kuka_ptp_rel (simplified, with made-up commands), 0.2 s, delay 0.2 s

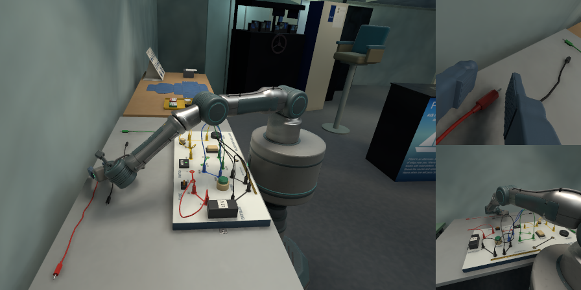R joints -46 81 44 -74 75 -64, 721 377 39, 70 -61 -38, -62 -78 11, 38. Torso joints 192. Base. Camera 105 1207 629, 17 -88 -44, -97 -22 7

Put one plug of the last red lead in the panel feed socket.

PTP_REL {A1 0.00, A2 0.68, A3 -0.64, A4 -0.01, A5 -0.01, A6 0.05}
GRIP(32.1)
